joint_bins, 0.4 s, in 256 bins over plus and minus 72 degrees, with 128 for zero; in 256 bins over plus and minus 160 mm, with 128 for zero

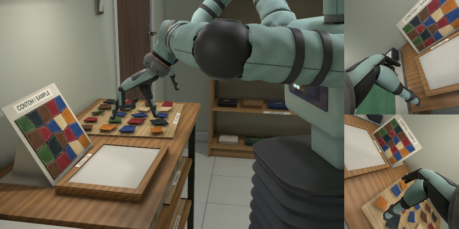R joints 10 138 -37 128 80 -8 53, 375 -438 177, 0 0 -100, 100 0 0, 81, tips 13 -10 103, 18 89 104, 3 90 105. L joints 101 29 -77 99 93 -106 126, 491 -54 210, 0 0 -100, -100 0 0, 61, tips 13 11 103, 13 -89 104, 5 -37 63. Torso joints 250. Base. Camera 538 814 486, -15 -94 -30, -99 16 0

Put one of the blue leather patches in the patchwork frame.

126 129 128 127 129 131 125 255 128 128 128 128 128 128 128 128 128 129 127 128 127 128 128 128 193 128 128 128 128 128 128 128 128 128 128 128 110 126
